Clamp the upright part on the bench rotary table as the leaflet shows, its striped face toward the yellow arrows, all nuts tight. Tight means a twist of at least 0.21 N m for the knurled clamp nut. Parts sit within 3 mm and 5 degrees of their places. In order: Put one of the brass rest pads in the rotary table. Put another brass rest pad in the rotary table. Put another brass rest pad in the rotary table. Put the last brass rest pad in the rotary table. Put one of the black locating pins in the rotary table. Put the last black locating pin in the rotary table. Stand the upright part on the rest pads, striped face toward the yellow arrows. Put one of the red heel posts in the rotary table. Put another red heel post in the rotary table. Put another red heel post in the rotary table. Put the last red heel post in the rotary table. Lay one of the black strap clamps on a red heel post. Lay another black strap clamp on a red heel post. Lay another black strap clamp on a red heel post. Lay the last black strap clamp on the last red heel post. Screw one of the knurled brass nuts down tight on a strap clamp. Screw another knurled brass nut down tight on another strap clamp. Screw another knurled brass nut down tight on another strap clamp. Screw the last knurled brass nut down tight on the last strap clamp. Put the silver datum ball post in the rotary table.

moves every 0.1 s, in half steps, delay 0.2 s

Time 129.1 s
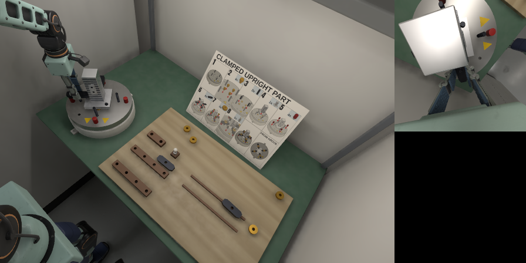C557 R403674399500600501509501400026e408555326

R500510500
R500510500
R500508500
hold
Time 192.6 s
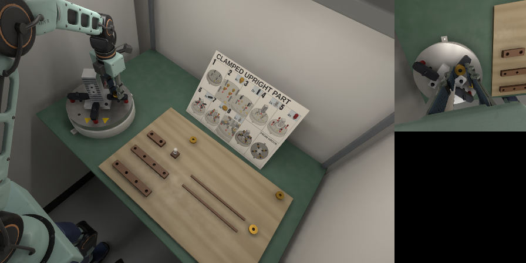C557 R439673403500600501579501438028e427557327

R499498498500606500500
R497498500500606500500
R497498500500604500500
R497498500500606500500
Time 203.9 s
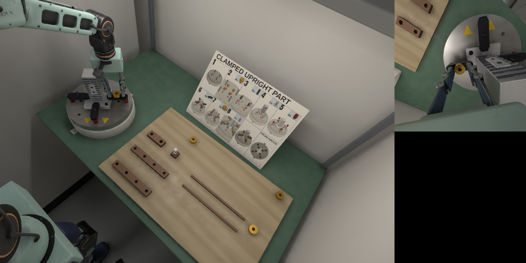C557 R439673403500600501401500484044e408561331

R502494499
R502488499
R500480500
R498478501
R500486500
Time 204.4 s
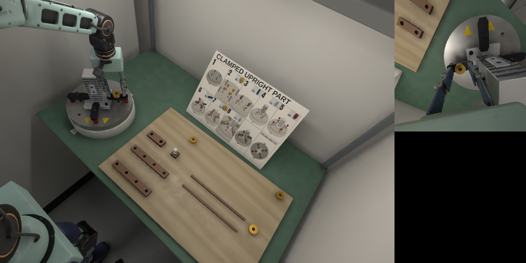C557 R439671402500600501401500484044e408560331

hold
R500500500
hold
hold
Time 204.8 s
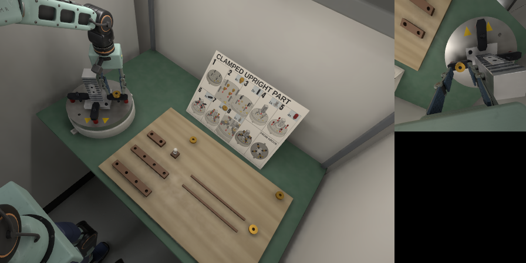C557 R439668402500600501401500484044e408559330

hold
R500502500
R498502501
hold
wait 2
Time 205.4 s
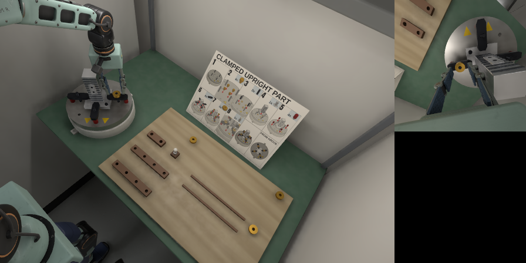C557 R439669403500600501401500484044e408559330

R510492490
R523484474500498500500
R544486456500490497500
R563494444502480496500
R580504436501472494500
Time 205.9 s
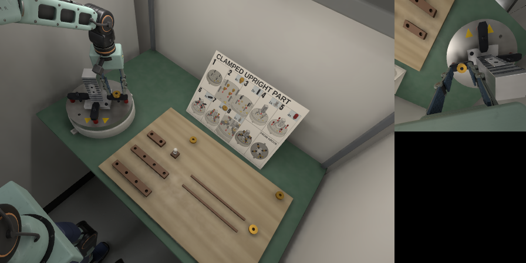C557 R441667400500600501401500483044e409557328

R593508434500468493500
R597510436498466494500
R598512437498466494500
R603514441500468493500
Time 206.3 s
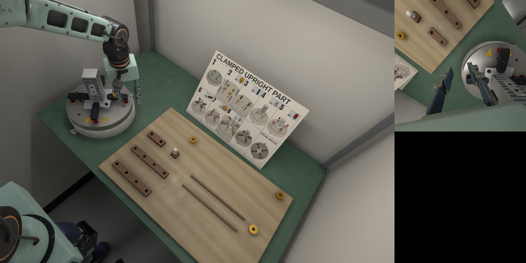C557 R458667386504600503407505464044e416551322

R604512442500468493500
R604512445498466491500
R607514445498466491500
R604514448497466492500
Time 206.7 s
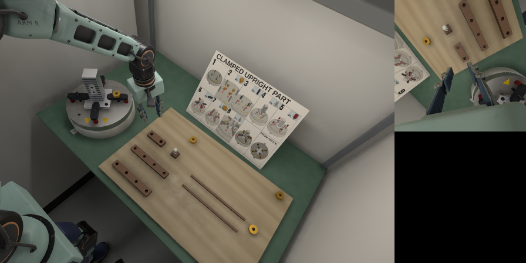C557 R481670373508600504419509442044e428549318

R607512448497466492500
R607510453498468491500
R607510453498468491500
R607512453495466491500
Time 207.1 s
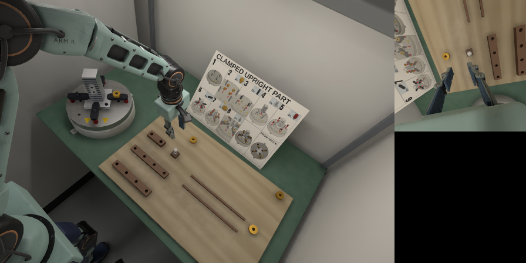C557 R504673361513599504438512422044e441550315

R609512451495466491500
R609510454495468491500
R609510454495468491500
R610510453495468491500
